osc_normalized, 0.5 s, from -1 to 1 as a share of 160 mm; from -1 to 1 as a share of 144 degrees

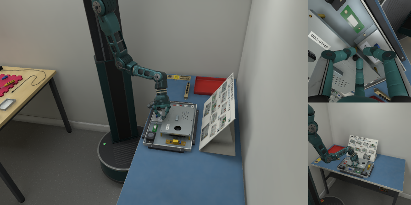R 416 195 70, -2 -2 -100, -99 17 2, 21, tips 0 -19 152, 16 9 152, -17 10 152. Base. Camera 1478 -141 1043, -76 21 -62, 30 95 -5

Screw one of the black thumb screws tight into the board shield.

[0.004, 0.003, -0.001, -0.001, -0.003, 0.177, 0.76, 0.000, 0.018, 0.006, -0.018, -0.007, 0.006, -0.018, 0.010, 0.007, 0.002, 0.000, 0.001]
